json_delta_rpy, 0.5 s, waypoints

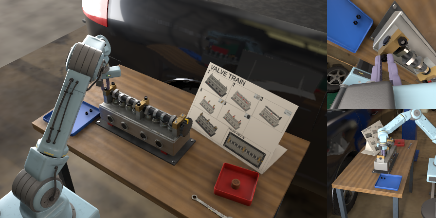R 572 206 190, 0 0 -100, 77 -64 0, 12. Base. Camera -224 -666 1030, 63 44 -64, 57 -82 0

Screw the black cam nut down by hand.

{"arm": {"position": {"x": 5.9, "y": 1.6, "z": -1.1}, "rotation": {"roll": 0.0, "pitch": -0.1, "yaw": -62.8}, "grip": 0.00}, "base": {"forward": 0.0, "left": -0.1, "turn_left": 0.0}}
